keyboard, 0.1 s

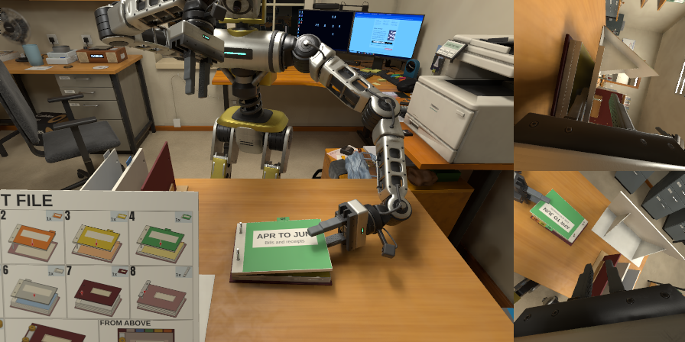R -128 180 589, -4 85 -53, -63 -43 -65, 24. L 132 469 437, -94 15 -30, -15 -99 0, 38. Base. Camera 1327, 0 55 84, 100 -1 0

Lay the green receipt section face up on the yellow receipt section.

R> a18 f14 s2 i1 e4 l3 L> d11 x1
